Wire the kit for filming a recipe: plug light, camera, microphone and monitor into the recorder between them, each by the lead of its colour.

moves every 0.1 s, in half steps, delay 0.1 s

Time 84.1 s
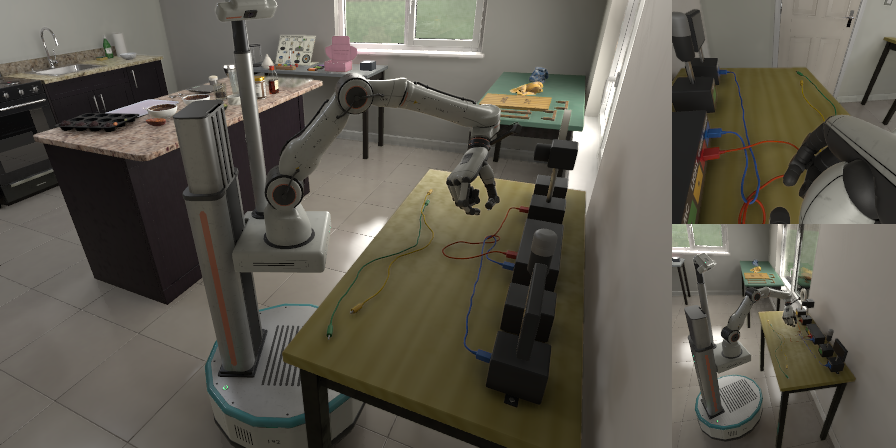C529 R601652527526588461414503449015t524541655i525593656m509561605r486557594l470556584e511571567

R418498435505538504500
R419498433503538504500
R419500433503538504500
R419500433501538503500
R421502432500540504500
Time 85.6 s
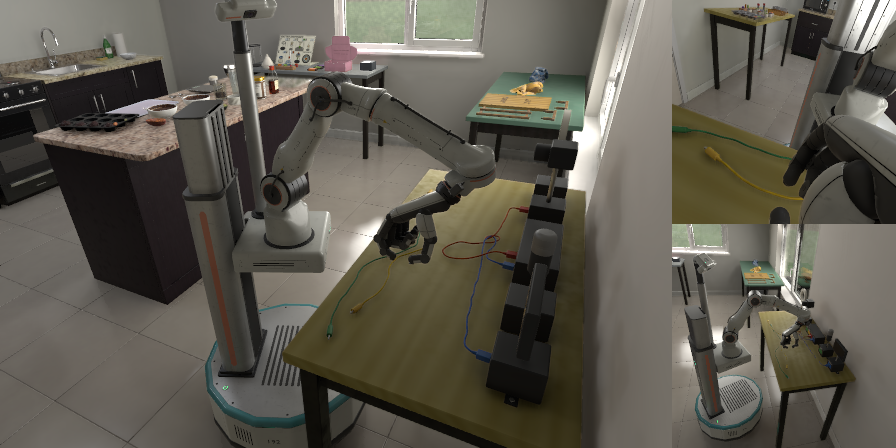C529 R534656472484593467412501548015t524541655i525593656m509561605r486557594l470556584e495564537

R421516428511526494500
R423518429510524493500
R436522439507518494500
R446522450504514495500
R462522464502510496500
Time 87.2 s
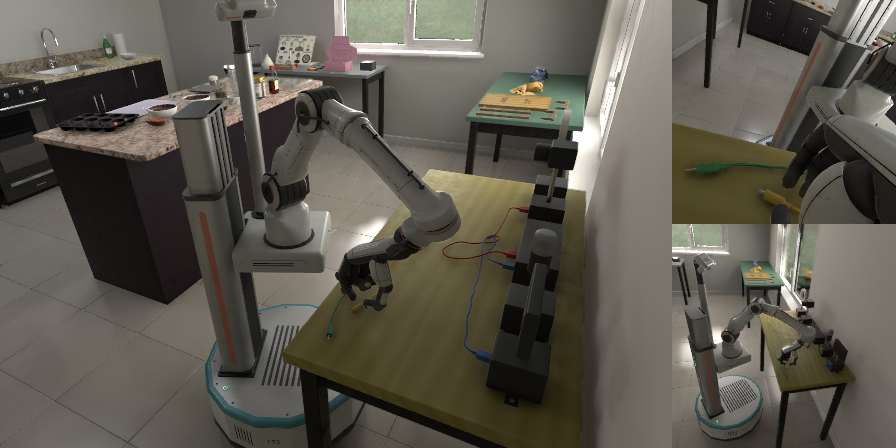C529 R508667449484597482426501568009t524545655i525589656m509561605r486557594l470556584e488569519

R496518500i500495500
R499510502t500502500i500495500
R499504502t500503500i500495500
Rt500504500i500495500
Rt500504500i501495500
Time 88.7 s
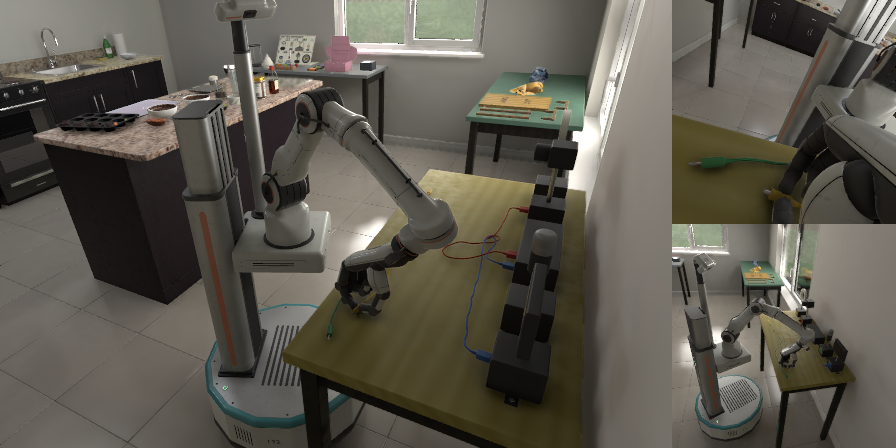C529 R507671448485597482425501566000t524552654i527577657m509562596r486557586l470557577e488569518

hold
Rt502511495m500500496r499501496l500501497
R498500504
Rm500501497r499502498l500501498
hold
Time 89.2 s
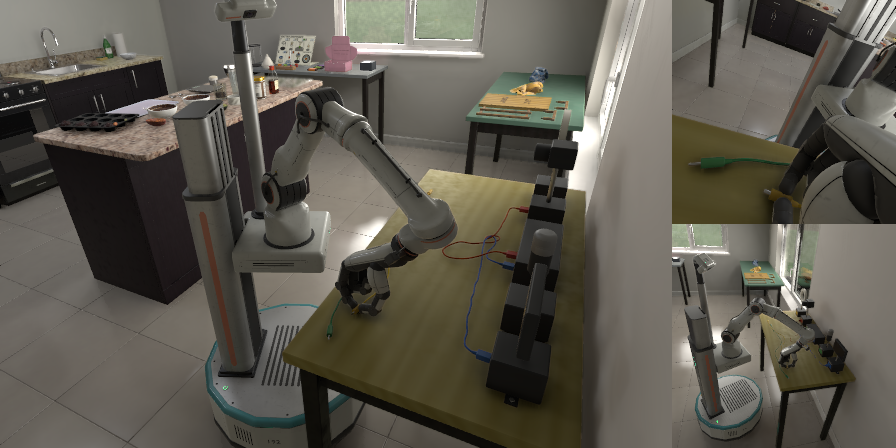C529 R507671448485597482425501566000t524552654i526577656m509562591r486558581l469559573e488569519

Rm500502498r500502499l500501499
hold
R502498501500498500500r500502499
R510494498500496500500
R518486495499494502500
R531476490496490503500
R546470486494486504500
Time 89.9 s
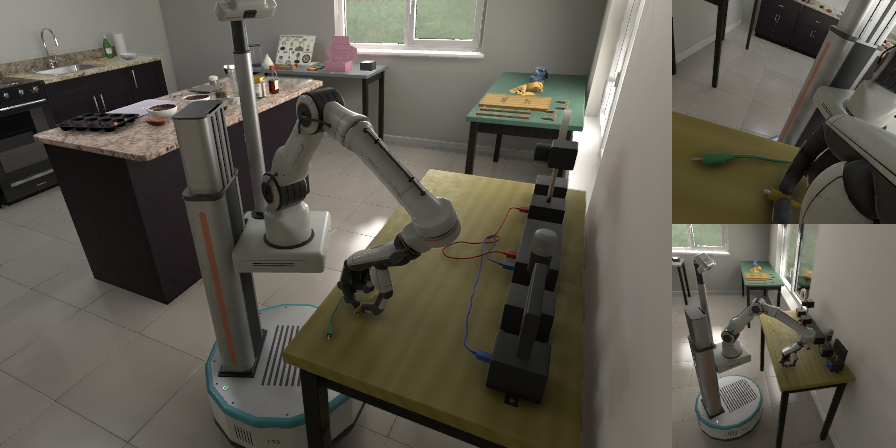C529 R510670448485597481423500564000t524552654i526577656m509564589r486561580l469560572e489570519

R565464489490478507500
R578462494489472508500
R580466504488468507500
R575472511486468507500
R570478520486466507500
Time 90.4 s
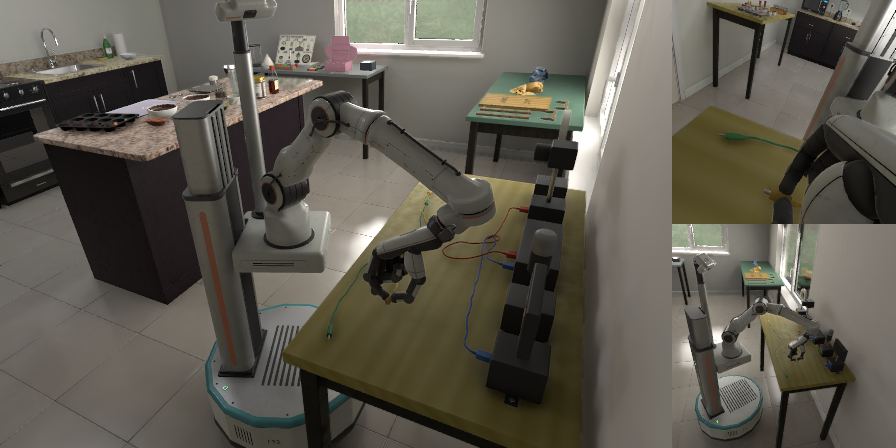C529 R527661445484594471411499546000t524552654i526577656m509564589r486561580l469560572e498572522

R568482525489466504500
R564484532493464501500
R561488535495464502500
R558492541497464501500
R555496543500464500500
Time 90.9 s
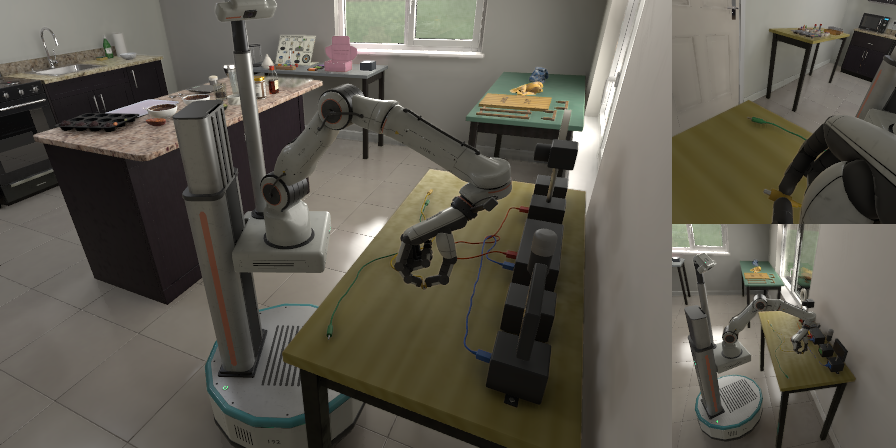C529 R547656451492591458401498515000t524552654i526577656m509564589r486561580l469560572e502570532

R552494544500466500500
R549498545500466500500
R547500546500464500500
R546502548500464500500
R543502549500464500500
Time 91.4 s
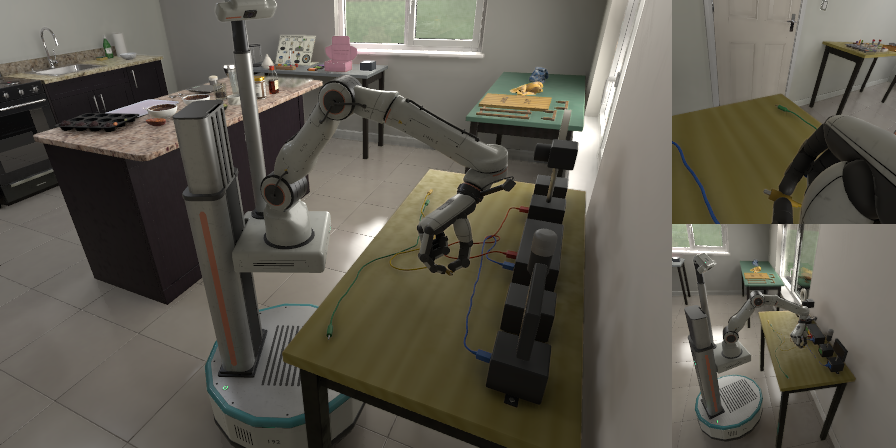C529 R563656463505590458402496481000t524552654i526577656m509564589r486561580l469560572e502567541

R542504551500464500500
R543504553500464500500
R543506555502466501500
R542506557504466502500
R542506557507466503500
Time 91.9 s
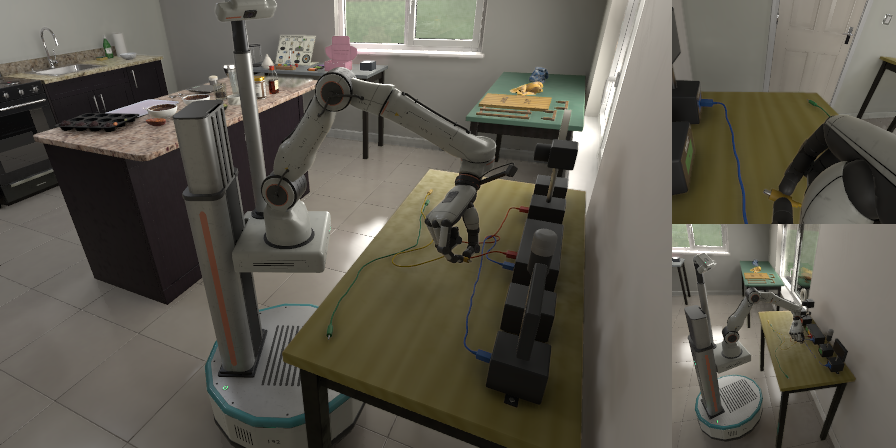C529 R577658478518591461414495449000t524552654i526577656m509564589r486561580l469560572e499563550

R544508561508466506500
R545510565509466509500
R546512570508466511500
R547512573508468511500
R543510569507474508500
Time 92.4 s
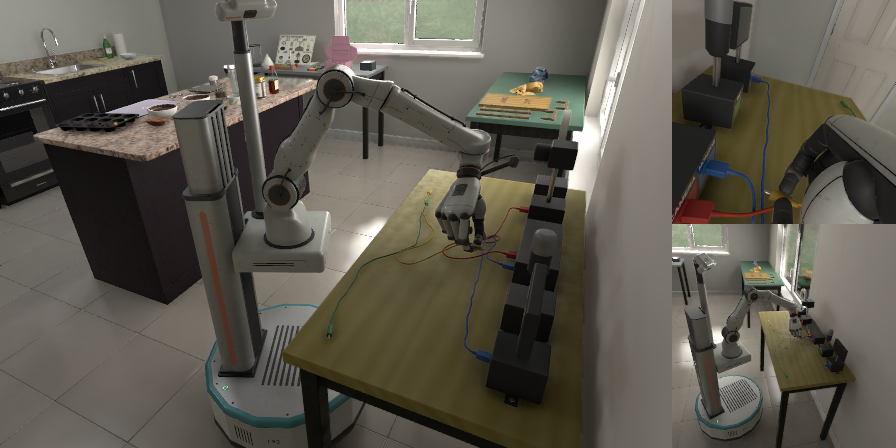C529 R591662498521595475438493422000t524552654i526577656m509564589r486561580l469560572e501563557

R536508559505480504500
R526506543504486502500
R517504530503490499500
R507502514
hold
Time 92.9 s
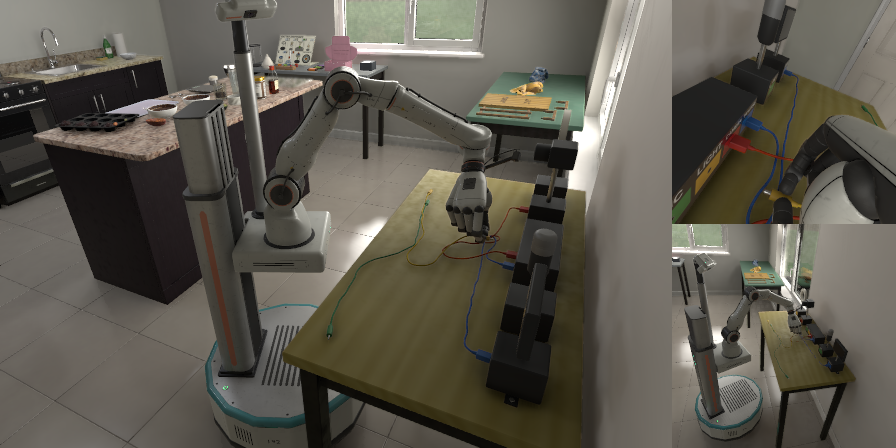C529 R599664511520596481450493414000t524552654i526577656m509564589r486561580l469560572e503565560

hold
hold
hold
hold
R496498498
hold
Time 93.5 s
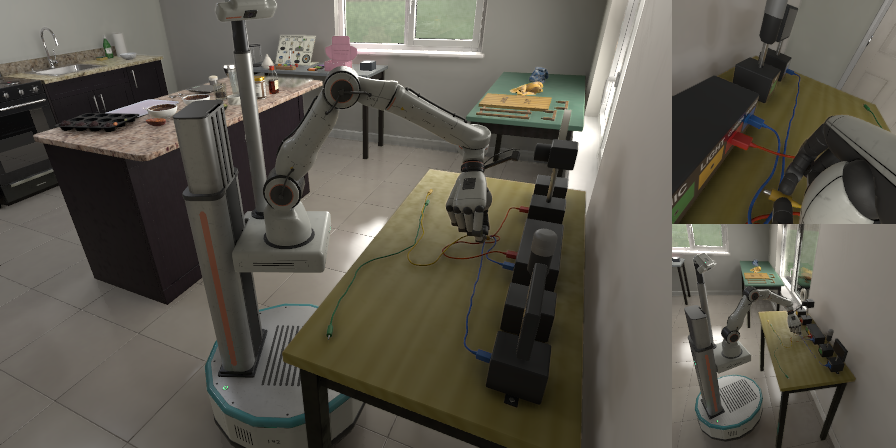C529 R600664511521596481450494413000t524552654i526577656m509564589r486561580l469560572e503564560

hold
R498498499
hold
R502498496
R513498491502500501500
R527500480504500500500
R548500467509502500500
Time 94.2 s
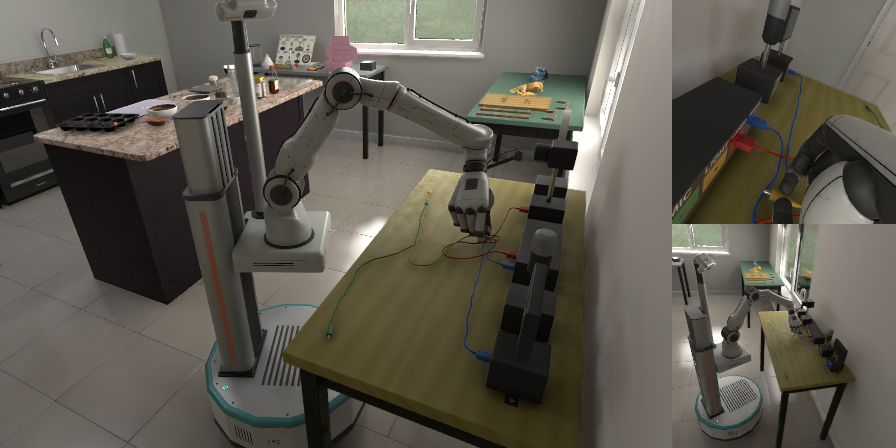C529 R602664510520596482450495413000t524552654i526577656m509564589r486561580l469560572e504565559

R562498463511502501500
R553498472509502500500
R532498484
R515496492
R507496494
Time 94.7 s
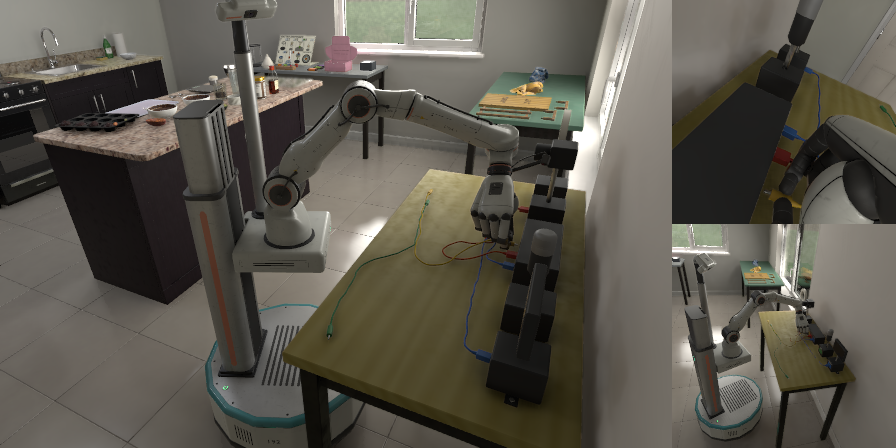C529 R614664503519597489449500414000t524552654i526577656m509564589r486561580l469560572e515574555

R504498495
R504498497
R505498498
R506498496
hold
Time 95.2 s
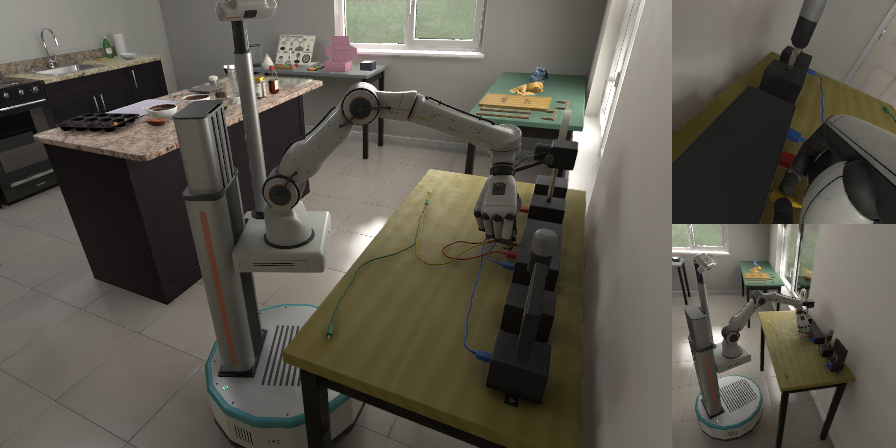C529 R616664502520597488449500414000t524552654i526577656m509564589r486561580l469560572e516575554

hold
hold
R504498497t504516493i503486492m500500501
R506498496501502498500t504518491i503484490
R509498495499502497500t505519491i504482490
R510498493
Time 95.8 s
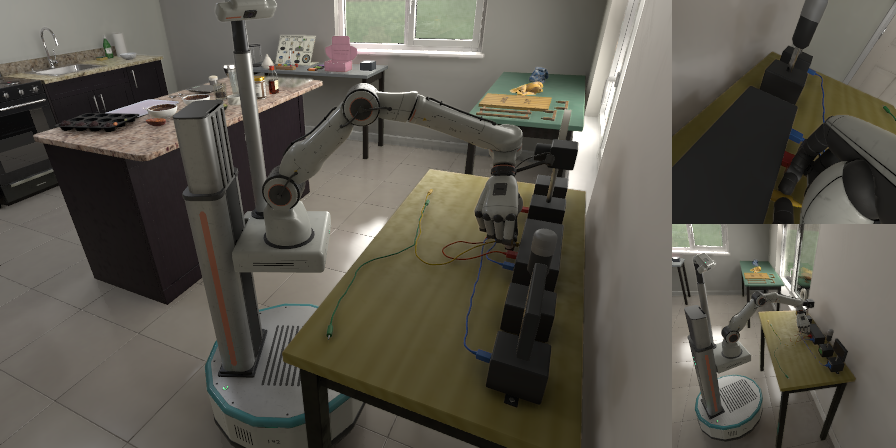C529 R616664502520597488448501414000t524552654i528577656m509564589r486561580l469560572e517576554

R511498494i500482490
R510500493
R511500492
R513500491t504518491
R513500491500500500500
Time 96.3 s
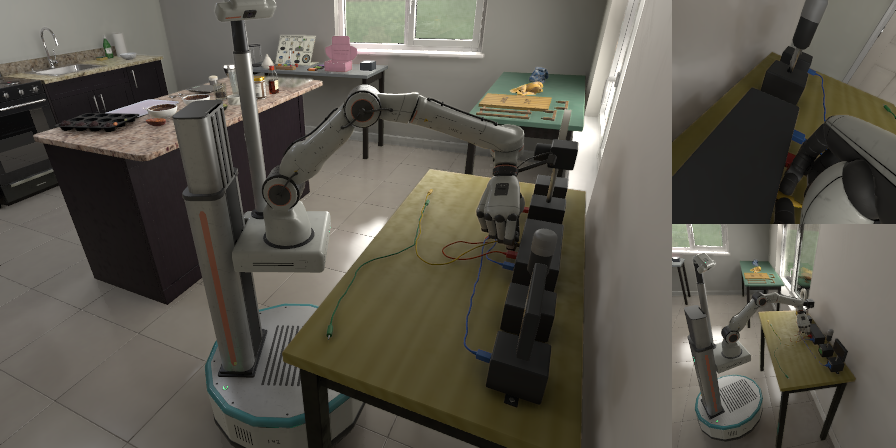C529 R618664501521597488448500415000t522553654i526577657m509564589r486561580l469560572e518577554

hold
hold
hold
R505500494
R499500497
R496500498
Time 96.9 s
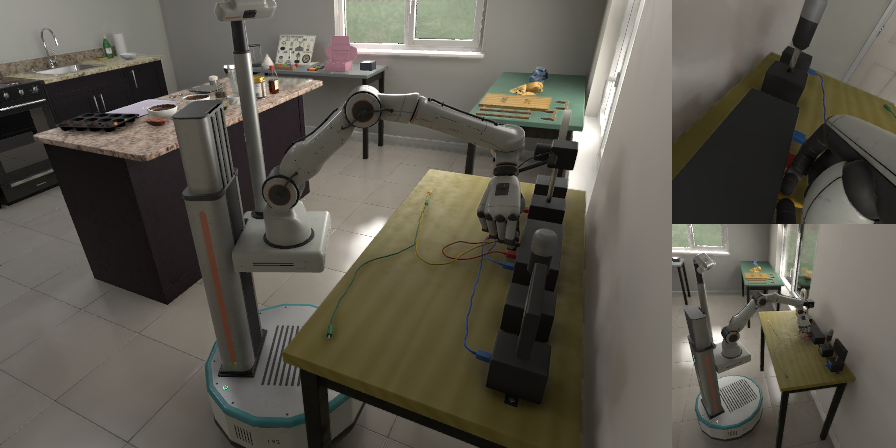C529 R618664501521597487447500415000t521553654i526577657m509564589r486561580l469560572e518577554

R496500500
hold
hold
R496500500
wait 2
R496500498499500497500t503514493i503486492
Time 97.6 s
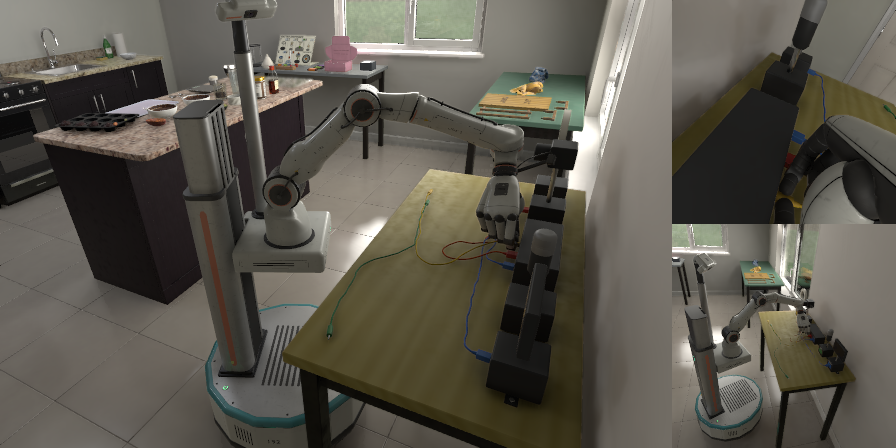C529 R617664501521597487448500415000t522552654i526577657m509564589r486561580l469560572e517576554

R498500499t501505498i501495498
R498500499499500497500t500499500i500501500
R500500500498500495500t500499500
R500500500498500495500t500499500i499502500
R497498501497500496500t500498500i499502500
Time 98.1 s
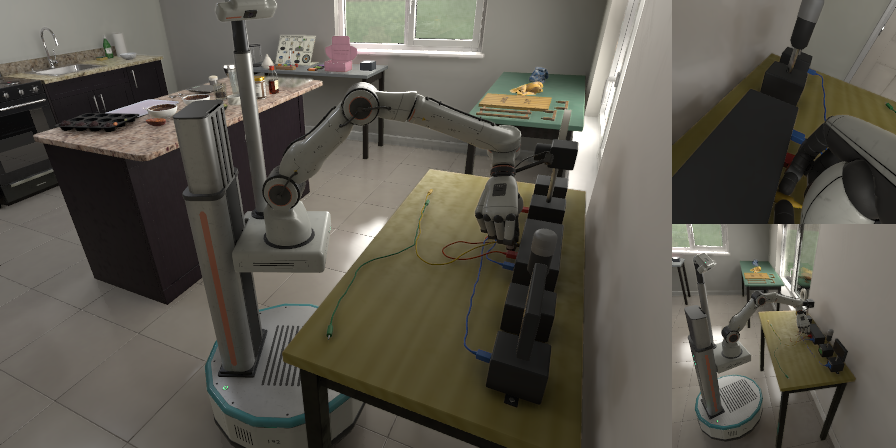C529 R617664501524596486448501415000t522550655i526579657m509564589r486561580l469560572e516575554

R490492502499502497500t501494500i499507500m500499502r500499502l500499502
R481482502t502487501i498515499m500501505r500500505
R463472498498506499500t502491500i498516499m500499508r500498505l501497507
R445466494499510497500t501497500m500500508r500497509l502496506
R425464485498514495500i500501500m500500508l501498507
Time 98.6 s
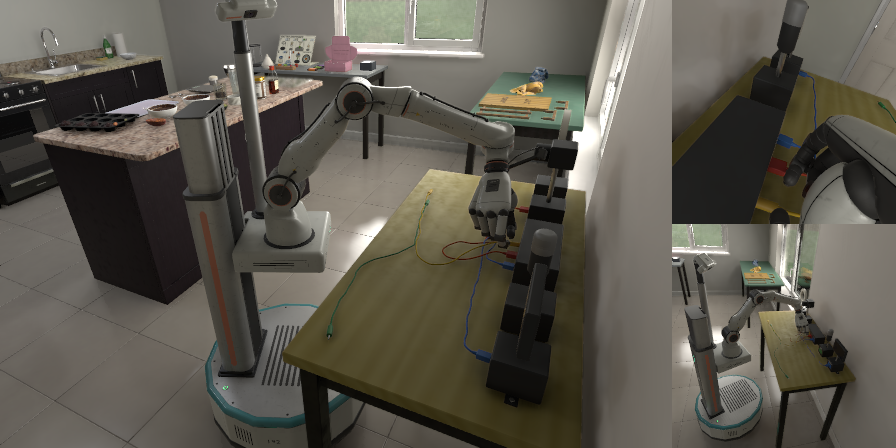C529 R612660501526595484445501417018t524539655i524595656m509563596r486559585l469557577e512571555

R411466474496516494500i500497501m500499507r500499507l501499505
R403474466494520495500i500496501m500499505r500500503l500501504
R403480461492522494500r500500503l501500503
R406486456492524494500m499500502
R407490454493526497500
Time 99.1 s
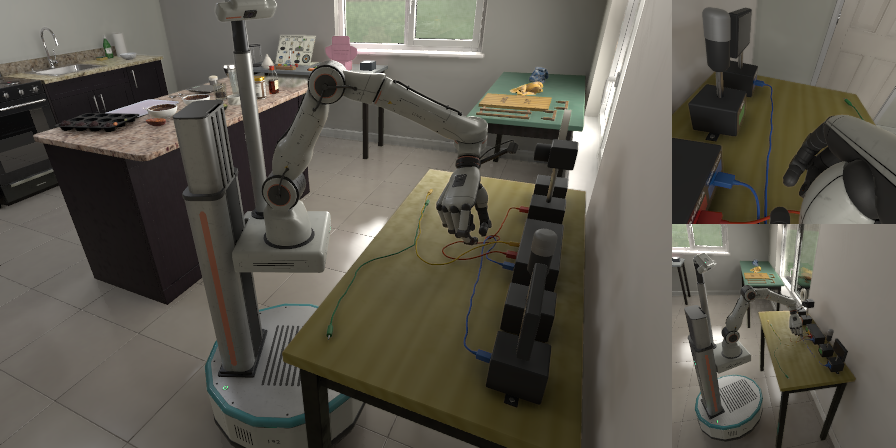C529 R585652491530592473430502428015t524541655i524592657m509562605r486557594l470555585e491558555

R408492452496528498500m500500501
R408494452497528501500
R408496450497528501500
R409500449499528502500
R410500447499530502500
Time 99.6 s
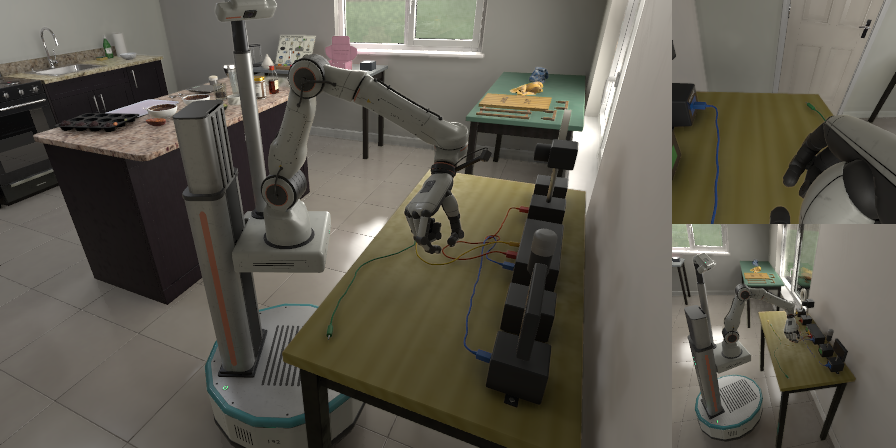C529 R560651477523591465415502448015t524541655i524592657m509562605r486557594l470555585e480555553

R412502448499530502500
R414504448499530502500
R412506448500530504500
R413506446500528504500
R414508444501528503500
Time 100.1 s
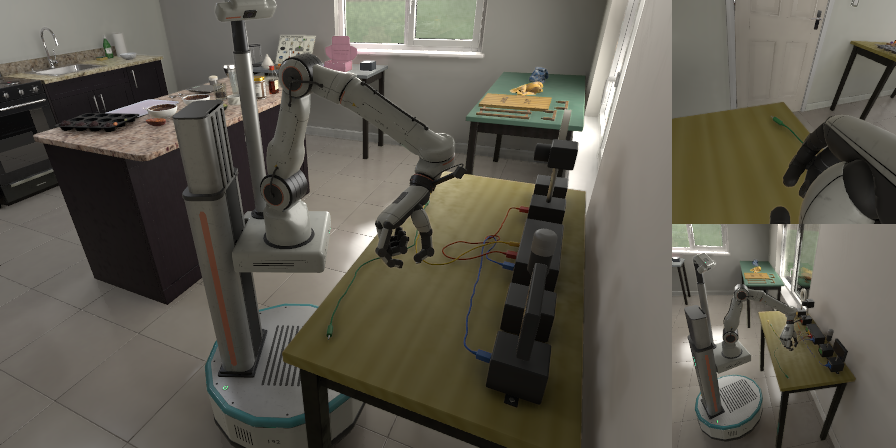C529 R535652463512591460404501473015t524541655i524592657m509562605r486557594l470555585e476554550

R414510444504528502500
R414512442507528503500
R416512443512526503500
R415514440514524504500
R416518439514522502500
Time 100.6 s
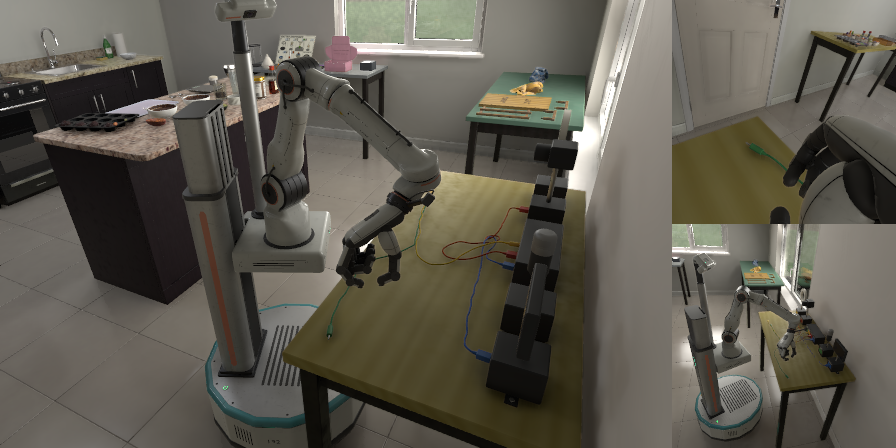C529 R513656449503594466400501495015t524541655i524592657m509562605r486557594l470555585e475555544

R420522440514520502500
R430524447511516501500
R445524457506510501500
R462524467502508501500
R479522479
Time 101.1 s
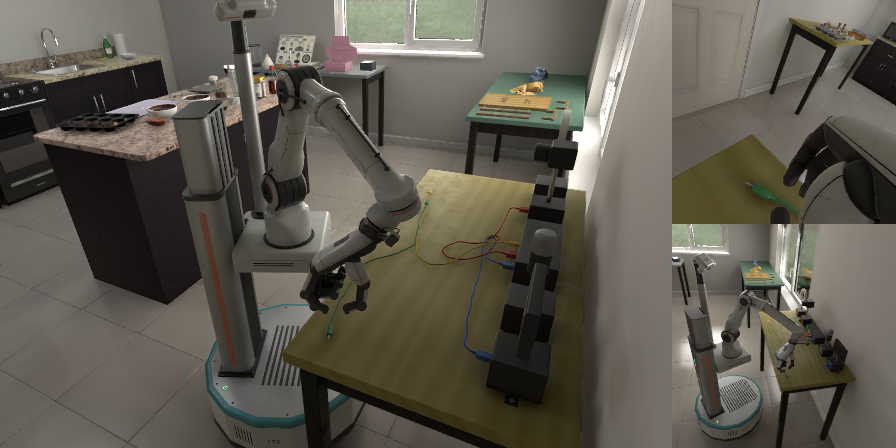C529 R493663434499597477401501510015t524541655i524592657m509562605r486557594l470555585e476559531

R491512491499502502500
hold
hold
hold
hold
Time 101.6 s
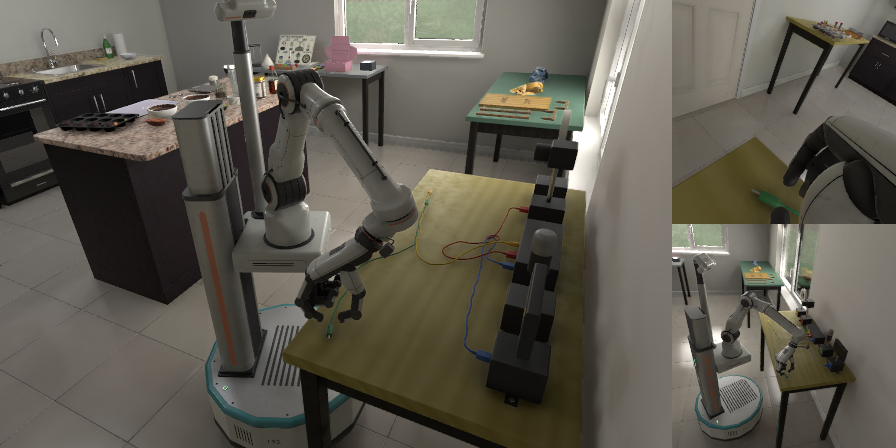C529 R492665433498597476401500511015t524541655i524592657m509562605r486557594l470555585e477560529

hold
R501498503
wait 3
R497510492t501505500i501494500
R493522486
R494524489i501494500
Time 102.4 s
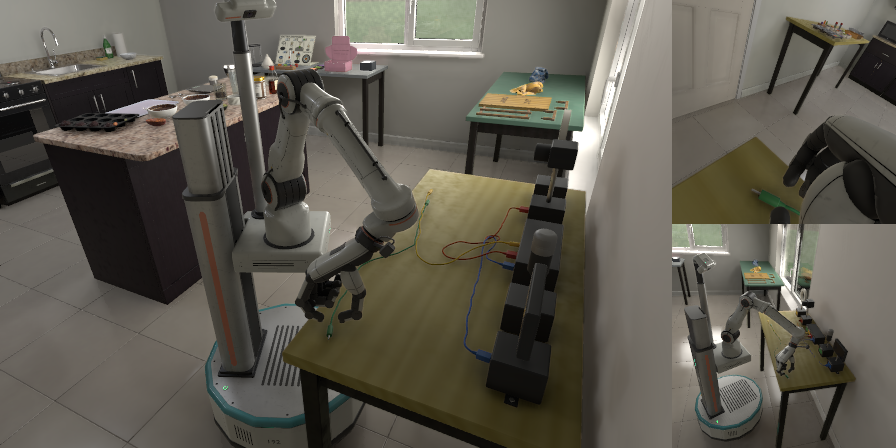C529 R492667432498597476401500511011t524543655i525590657m509562605r486557594l470555585e477561527

R497520496t500502500i501494500
R498512499t500502500i501494500
R500508500i500494500
R499504502t500503500i500494500
Rt499504500i500494500
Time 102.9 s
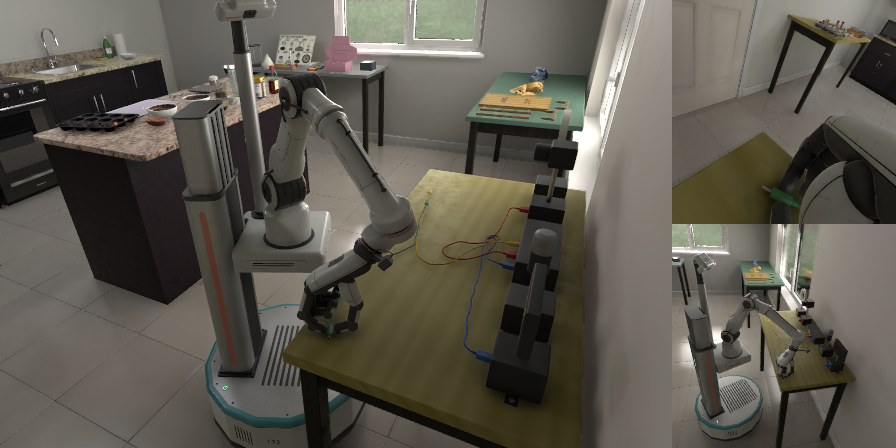C529 R491671430498597476401500511002t525548655i526581657m509562605r486557594l470555585e478561526

Rt500504500i501495500
Rt500501499i501498498
Rt501505497i501494496m500500497r500500497l500501497
Rt501509495i502491494m500499495r500500496l501500496
Rt501510495i502490494r500500496l501501496
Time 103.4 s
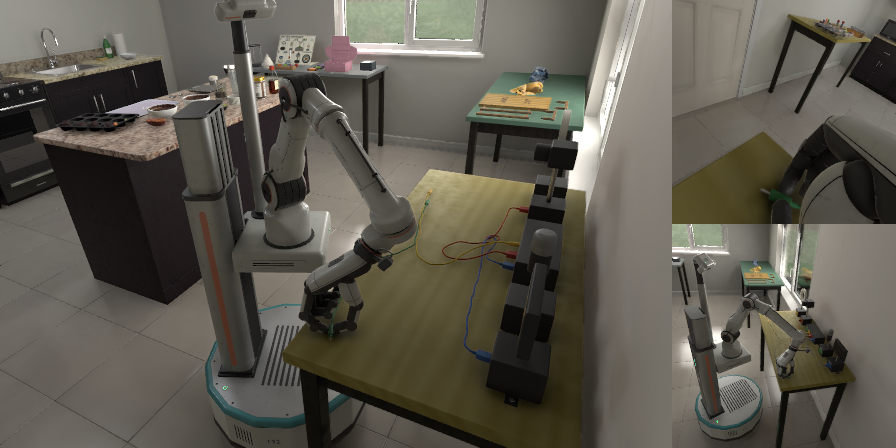C529 R491671431498597476401500511000t525549654i526578657m509562605r486557593l470556584e478561526

Rt501511496i502490495m500500495r500500496l501501496
Ri501490495m500500495r500500496l501501496
Rr500500496
Rm500500496r500501496l500501497
Rm500500496r499501496l500500497
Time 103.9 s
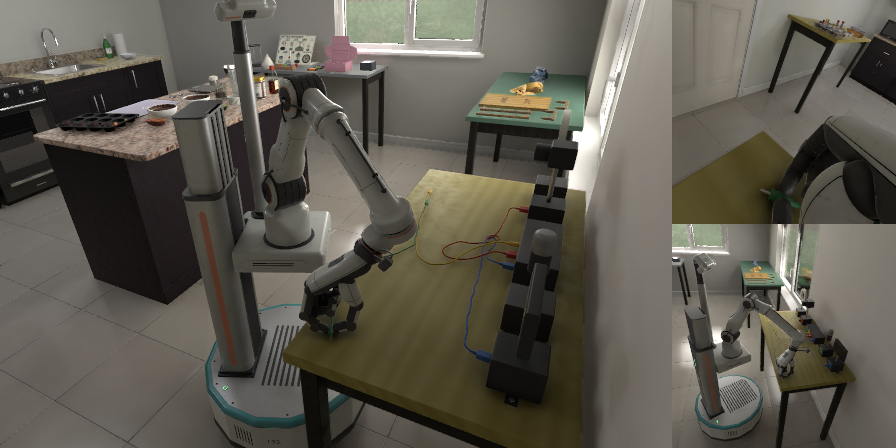C529 R491671431498597476401500511000t525551654i526577656m509561597r486557586l471557578e478561526

R502498501m500500496r499501496l500501497
R508494497498498499500m500501496r499501497l500501497
R517488492498494499500
R530480488496490500500m500502498r500502498l500501498
R545474484491486500500
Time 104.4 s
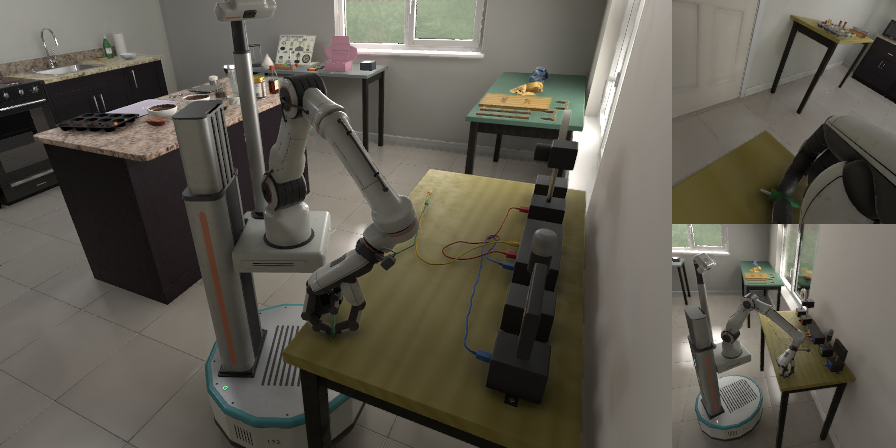C529 R493670430498597476400501509000t524551654i526577656m509562591r486558581l469559573e478562526

R557470482484480501500
R566468482480474500500m500501499r499502499
R569470486481472498500
R569472490484470497500
R571476496488468497500
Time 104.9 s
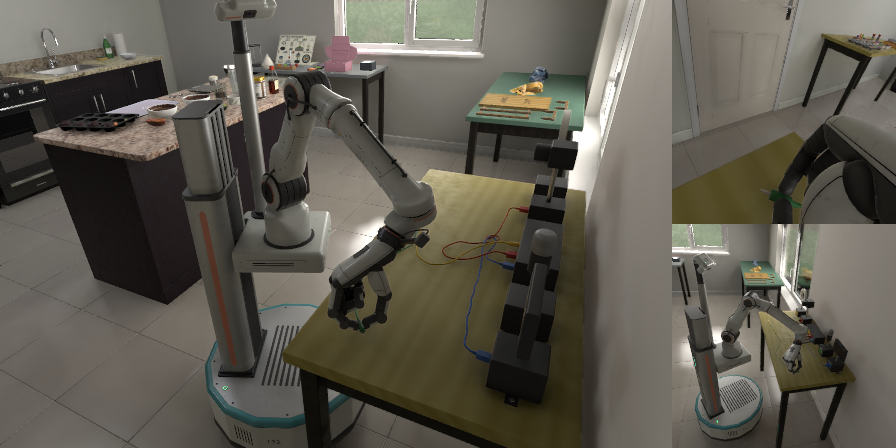C529 R509662424504593463401500489000t524551654i526577656m509564589r485561579l469559572e481561530

R571478500495466497500
R571482504496464498500
R569486508499464497500
R570490515501464498500
R568494521501464498500
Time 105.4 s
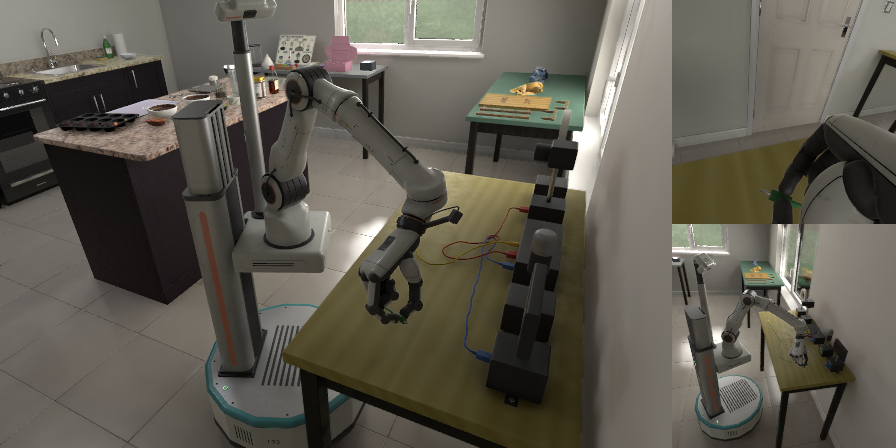C529 R532657424519591463411500455000t524551654i526577656m509564589r485561579l469559572e481559536

R566498529499464497500
R564502532500466500500
R564506537504466502500
R563510540508468506500
R560512546511468510500
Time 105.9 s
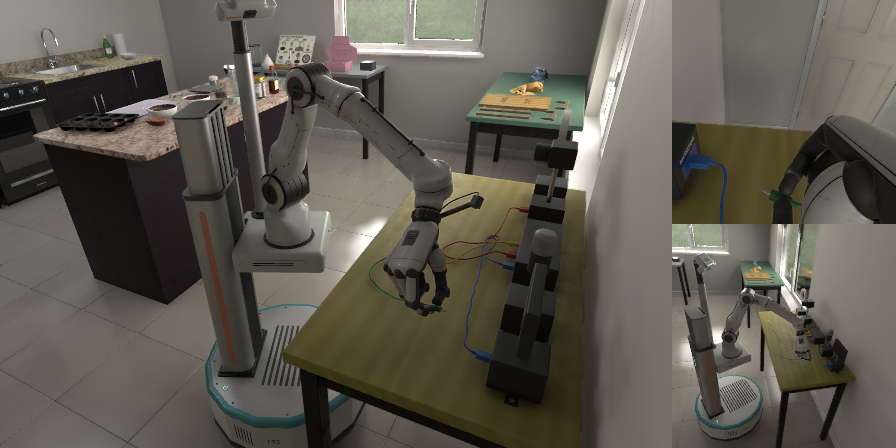C529 R549658431528591470427500431000t524551654i526577656m509564589r485561579l469559572e482558539

R560516550512470512500
R553518551508474511500
R544516547506480507500
R531512537505486503500
R519508526504492502500
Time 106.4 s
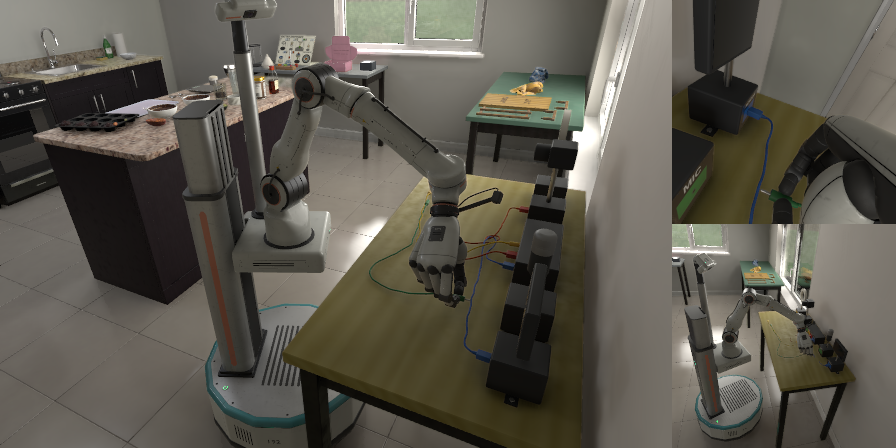C529 R565663445523596485447499415000t524551654i526577656m509564589r485561579l469559572e486559540

R507504514
R500500504501498498500
hold
hold
hold
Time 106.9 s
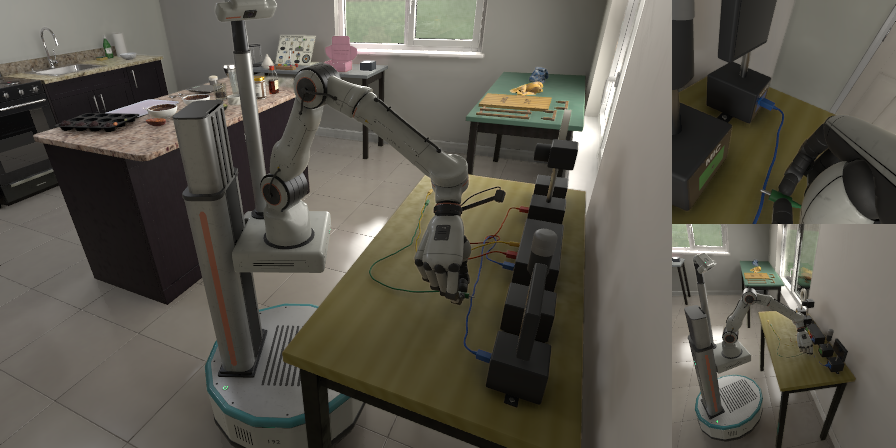C529 R568664448524596487450500413000t524551654i526577656m509564589r485561579l469559572e487559541

hold
hold
R497498501
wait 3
R511498492t503510496
R528498482501502503500
R548500474
R561498469501502503500
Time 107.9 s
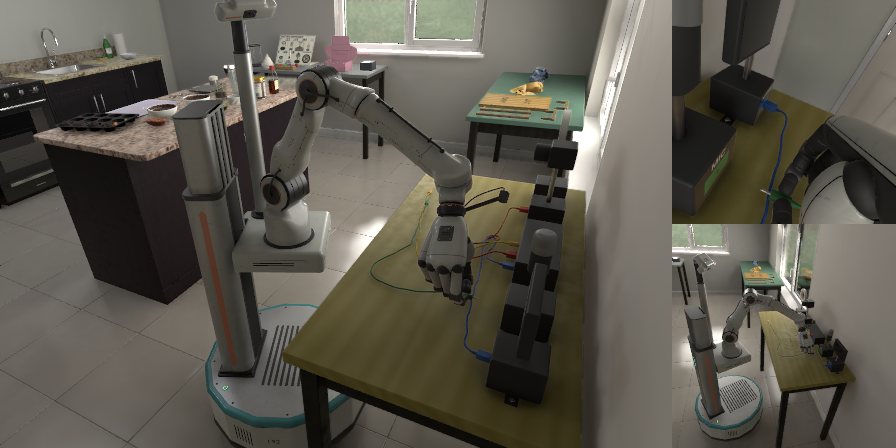C529 R572664446522597487450500414000t525551654i526577656m509564589r485561579l469559572e492562538

R549498475501502503500
R528498487
R513498495
R508496497
R505496498
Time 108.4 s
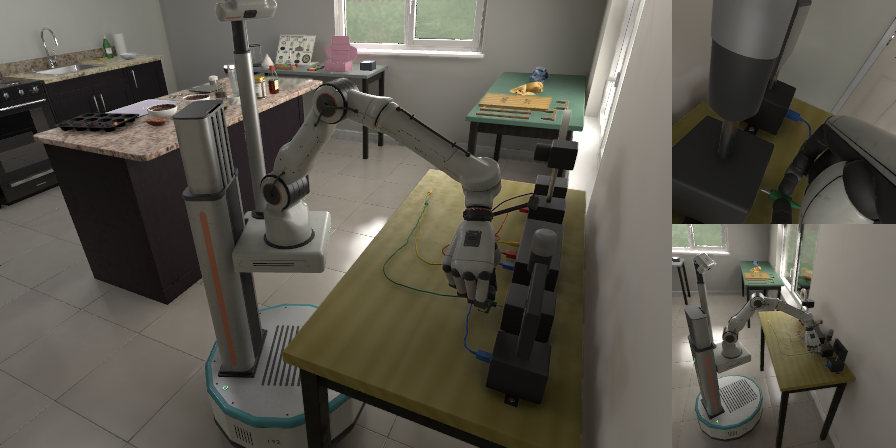C529 R581664441520597488449500414000t525551654i526577656m509564589r485561579l469559572e499567534

R505498498
R505498498
R505498498500502500500
hold
hold
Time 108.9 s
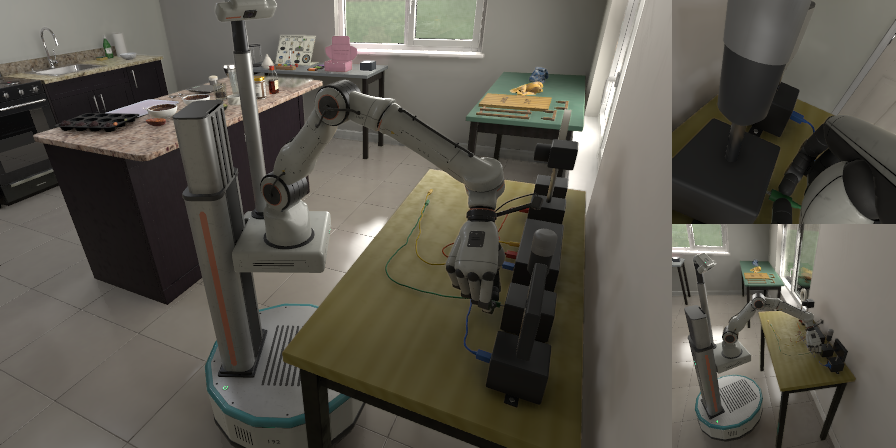C529 R583664440521597488448500414000t525551654i526577656m509564589r485561579l469559572e500569533

hold
R504498497t503515493i503485492l500500501
R507498494t503518491i503483490
R509498495t504519491i504482490
R511498496500498500500t504519491i503482489l501500500
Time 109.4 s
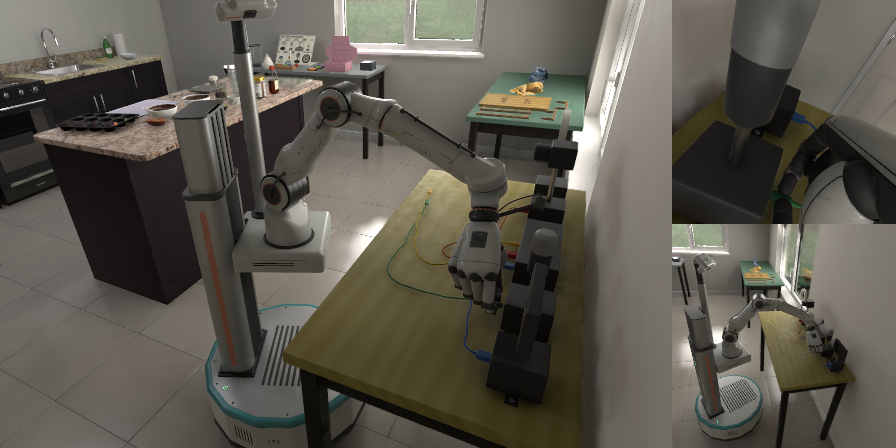C529 R584664439520597488448500415000t524551654i528576657m509564589r485561580l468559573e501569532

R513496495
R513498495
R515498496
R516498494
R516498494t504519491
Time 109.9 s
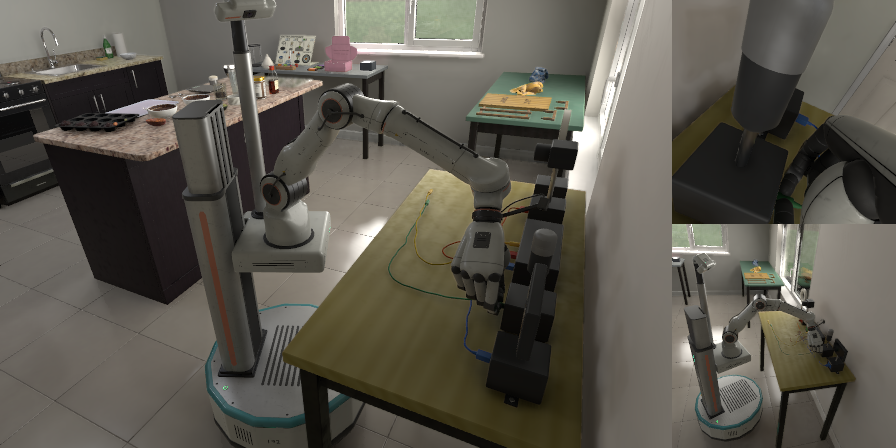C529 R585664439520597488448500414000t523551654i526576656m509564589r485561580l469559572e503571531

hold
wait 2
R507500499
R500500500
R497500501
R496500503
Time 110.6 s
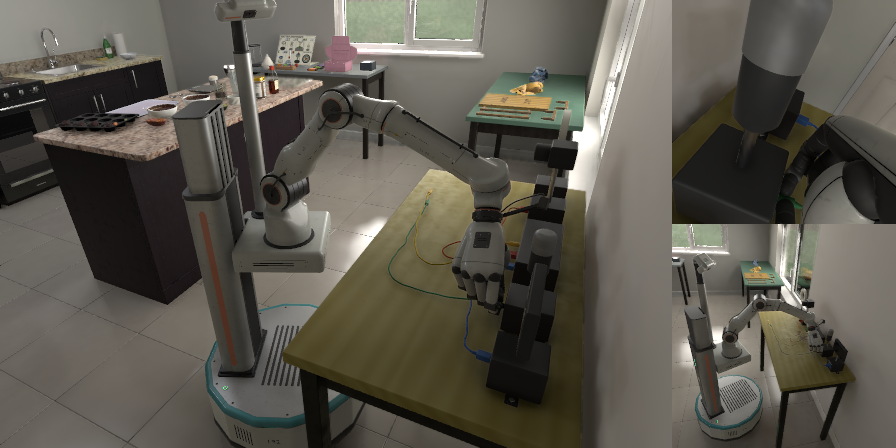C529 R586664439521597488449500414000t522552654i526576657m509564589r485561580l469559572e502570532

hold
hold
R496498503
hold
Rt503517492i503483490
Rt503514494i503486492l500500499
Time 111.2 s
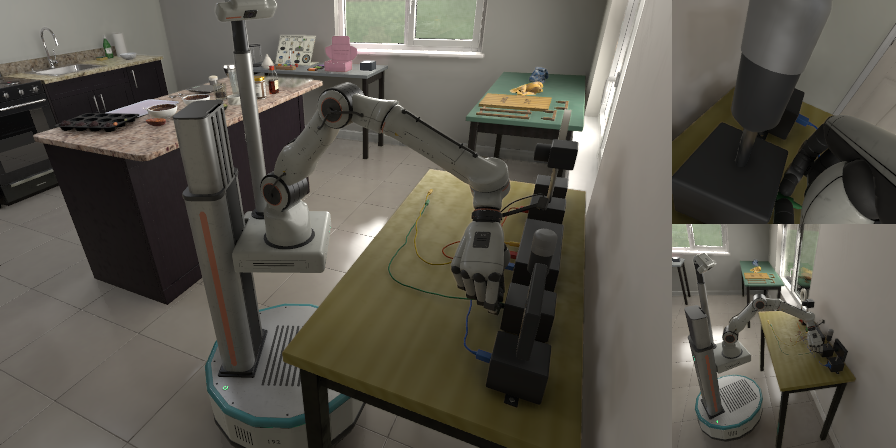C529 R585664439521597488449500414000t523551654i526576657m509564589r485561580l469559572e502570532

Rt502513494
Rt502514494
Rt501511495i499487493l501500500
R500498500t500504498i499496498
R500500500499500497500t500499500i500501500l500500501
